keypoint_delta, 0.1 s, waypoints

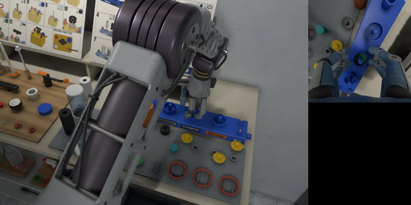R 135 672 623, -12 99 -3, -12 1 99, 42, tips 18 -29 147, 18 29 147, -18 30 147, -18 -29 147. Camera 748, 1 72 70, 100 -2 0

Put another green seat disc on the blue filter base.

R447477450512501495492500500t500500500i500500499m500500500r500500500
